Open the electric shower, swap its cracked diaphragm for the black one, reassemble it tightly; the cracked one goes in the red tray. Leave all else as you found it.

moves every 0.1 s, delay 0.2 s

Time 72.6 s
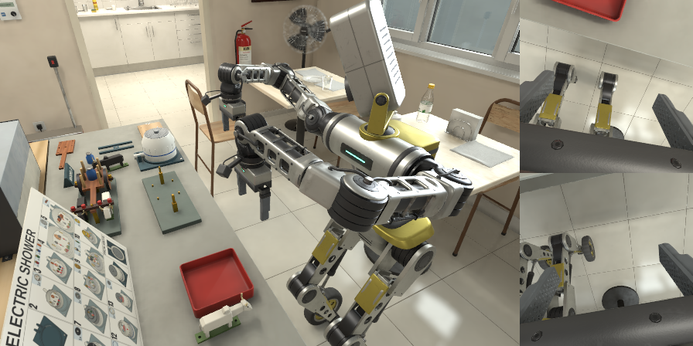C533 R477634511500600500451500587110e521598565 L496640420500600500451500587110e543596367

hold
R500497500 L500497500
R500490500e500491500 L500490500e500491500
R500482500e500482500 L500482500e500482500
R500477500e500478500 L500477500e500477500
R500478500e500479500 L500478500e500478500
R500481500e500480500 L500481500e500480500
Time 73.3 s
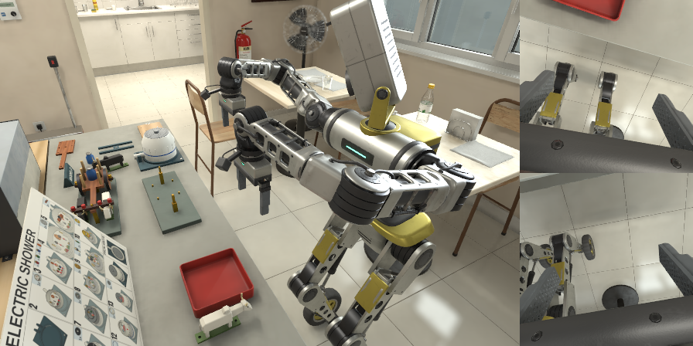C533 R477627511500600500451500587110e520592565 L496632420500600500451500587110e543589367

R500488500e500484500 L500488500e500486499
hold
hold
hold
hold
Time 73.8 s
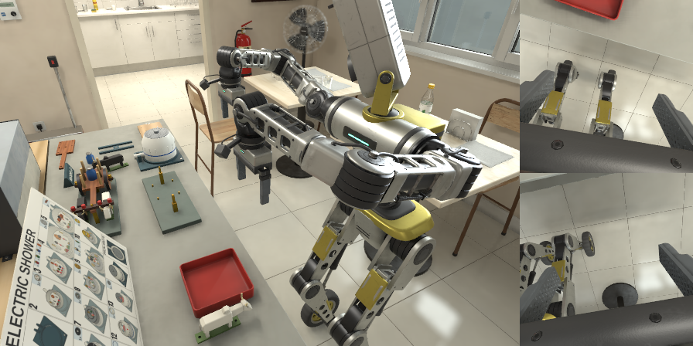C533 R477622511500600500451500587110e521585565 L496627420500600500451500587110e543583367

hold
B500500498
B500500492
B500500482
B500500470
L500500501 B500500460
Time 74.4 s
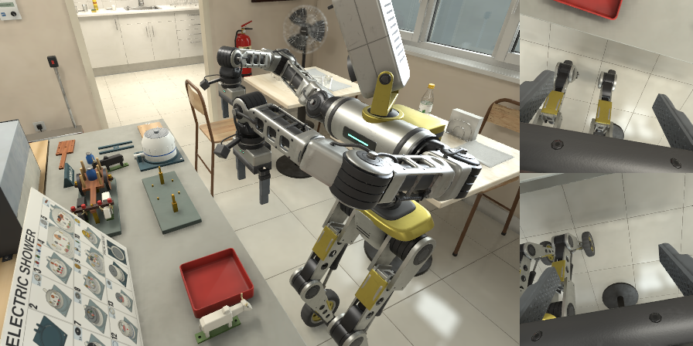C533 R478622512500600500453500588110e523585567 L495627422500600500453500588110e541583368

R500500501 B500500452
B500500444
R501500501 B500500436
L500500501 B500500430
B500500426
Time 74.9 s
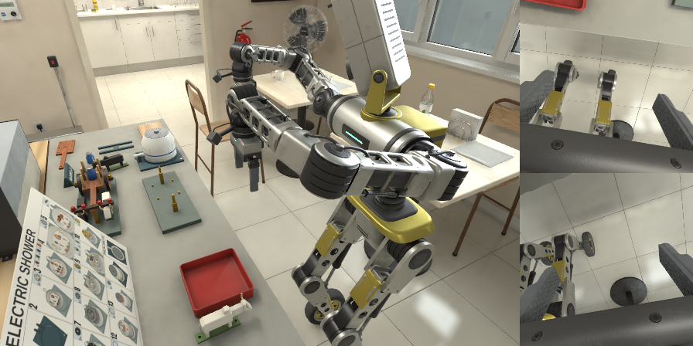C533 R490622531500600500469500595110e546585578 L490627439500600500469500595110e525583379

B500500423
B500500421
B500500420
B500500420
B500500423
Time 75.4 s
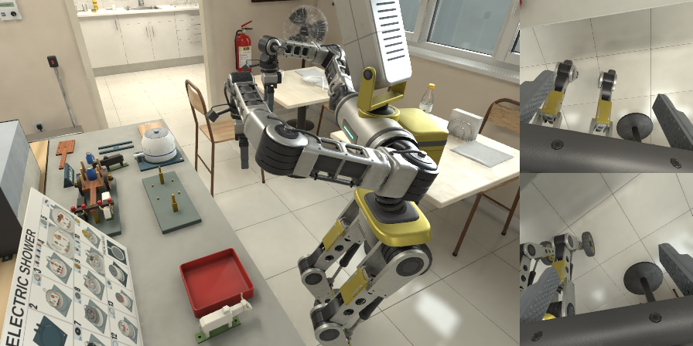C533 R515622556500600500497500600110e583585585 L489627468500600500497500600110e505583401

B500500427
B500500432
B500500438
B500500445
B500500454
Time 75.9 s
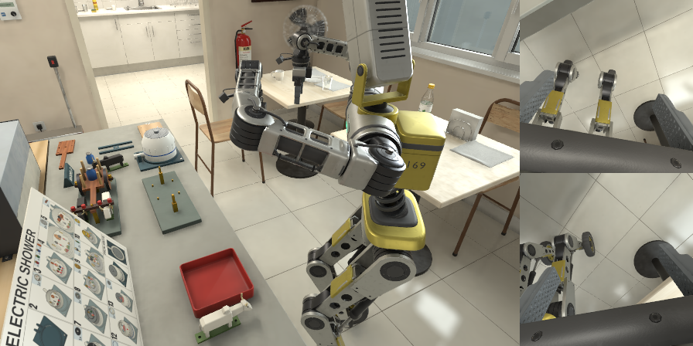C533 R545622573500600500525500597110e617585582 L496627495500600500525500597110e493583426

B500500463
R499500500 B500500473
L499500499 B500500483
R499500499 B500500492
B504500493
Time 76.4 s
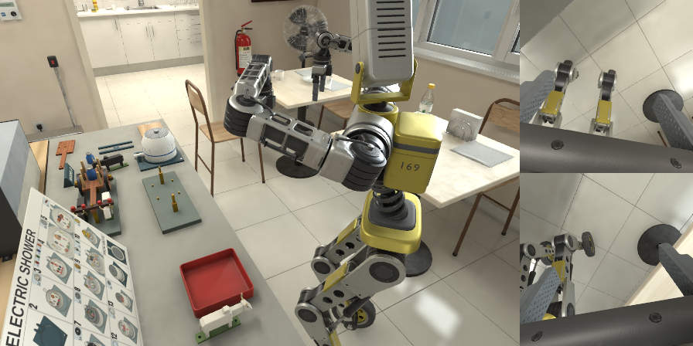C533 R562622578500600500538500592110e632585578 L502627508500600500539500592110e490583438

B512500485
R499500501 B521500473
B528499462
R500500501 L500500501 B535498452
B542498444
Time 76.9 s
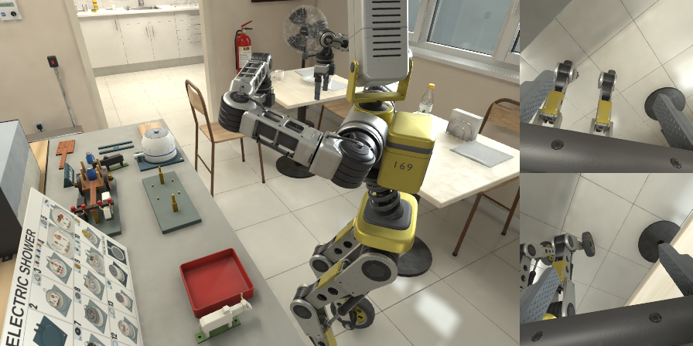C533 R564622582500600500544500590110e634585577 L500627516500600500544500590110e481583449

R501501501 B548497436
B552497430
B555496425
B557496423
B559496421
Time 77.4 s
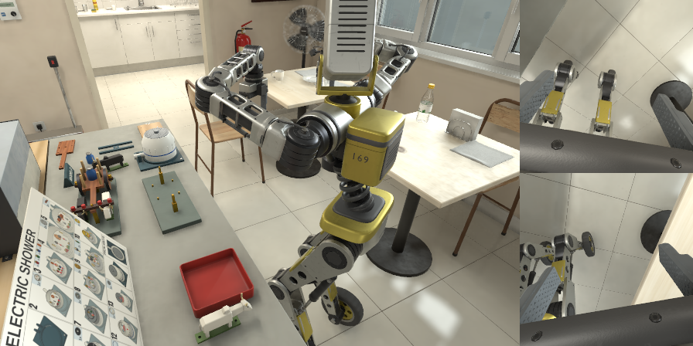C533 R573622597500600500564500577110e640585576 L495627548500600500564500577110e460583489

B558496421
B556496423
L501500500 B554496428
B550496433
B545497439
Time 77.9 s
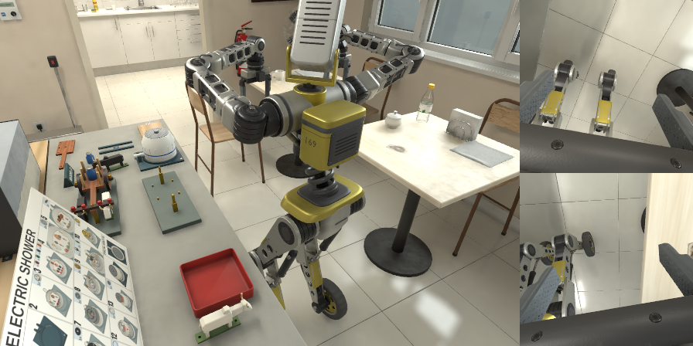C533 R587622612500600500584500555110e645585572 L498627588500600500584500555110e448583541

B539498447
B532499456
B525499466
R500500500 B517500477
R499500500 B508500489
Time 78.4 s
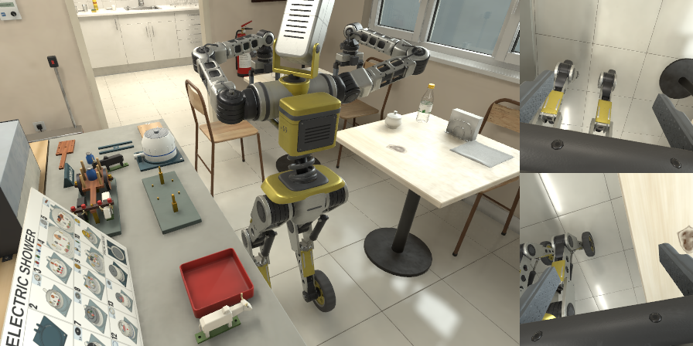C533 R600622620500600500593500537110e648585569 L508627614500600500593500537110e449583576

L499499499
hold
hold
hold
hold
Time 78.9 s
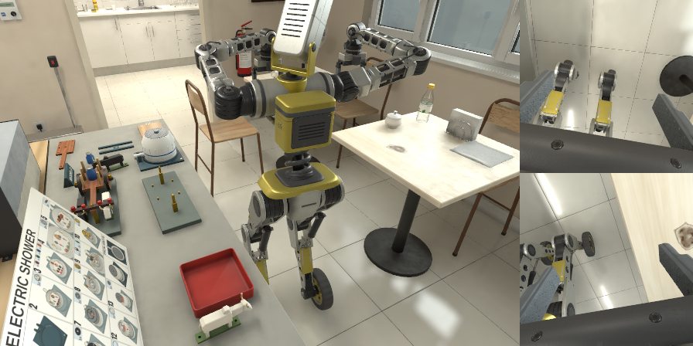C533 R601622621500600500594500534110e649585569 L509627617500600500594500534110e449583579

hold
L491500494
L481500488500501500500
L469500480500505500500
L460500474500508500500
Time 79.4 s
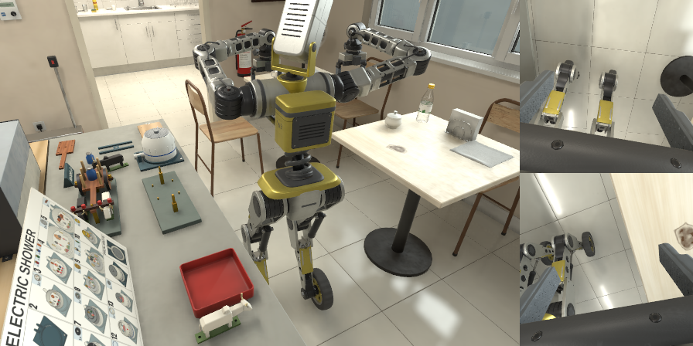C533 R601622621500600500594500534110e649585569 L505627615500600500594500534110e445584577

L456500471500511500500
L455500471499513500500
L455500471499513500500e463504465
L455500471500513500500
L456500470500514500500
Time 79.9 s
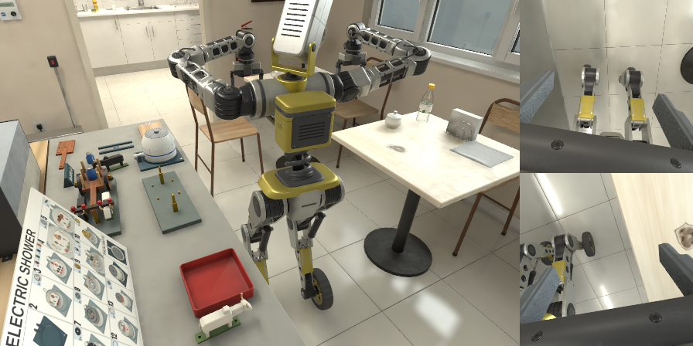C533 R601622621500600500594500534110e648586569 L482627601500600500599500514110e422587563

L456500470499514501500
L455500471499513501500
L455500471499513500500
L455500471500513500500
L455500471500513501500
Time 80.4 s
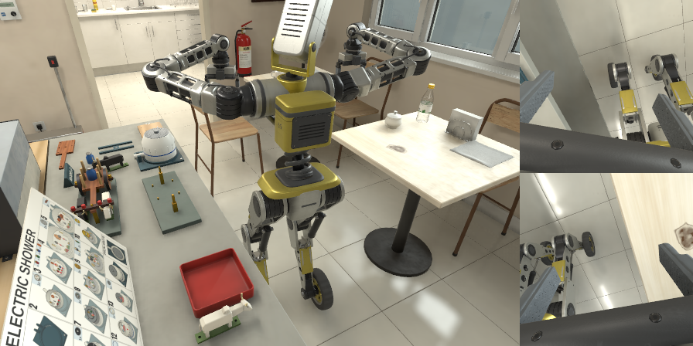C533 R601622621500600500594500534110e648586569 L459627588500600500600500491110e408591544

L456501471499513501500
L456501471499514500500
L455502472500514500500
L455502471500513501500
L456504471500513501500
